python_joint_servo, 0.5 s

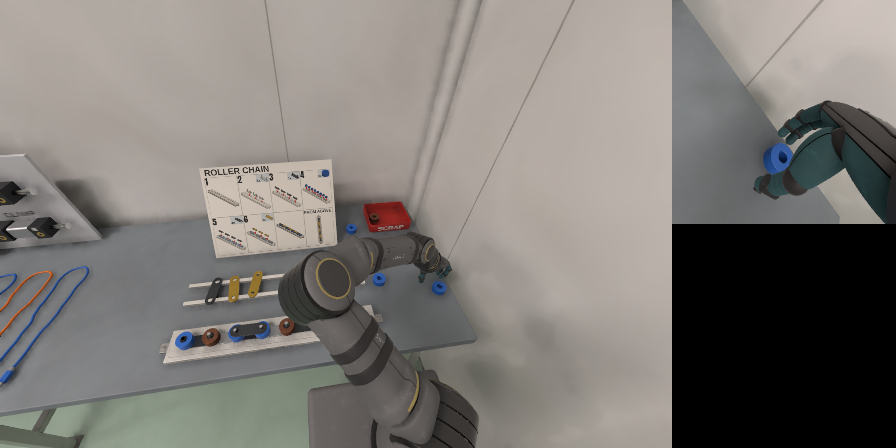R joints -52 54 -80 124 45 29 27, 411 -193 49, 0 0 -100, 22 -98 0, 52, tips 12 8 105, 18 72 105, 4 72 106. Torso joints 552. Base. Head -8 43. Camera 22 148 669, 72 -10 -68, -14 -99 0
arm.servo_j([-0.901, 0.945, -1.399, 2.171, 0.792, 0.499, 0.478])
arm.gripper.move(0.052)
arm.move_thumb(0.012, 0.008, 0.105)
arm.move_index(0.018, 0.072, 0.105)
arm.move_middle(0.004, 0.072, 0.106)
torso.move(0.552)
base.move(0.000, 0.000, 0.000)
head.move(-0.138, 0.752)

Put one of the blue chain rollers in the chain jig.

arm.servo_j([-0.849, 1.028, -1.452, 2.161, 0.780, 0.612, 0.614])
arm.gripper.move(0.051)
arm.move_thumb(0.012, 0.007, 0.105)
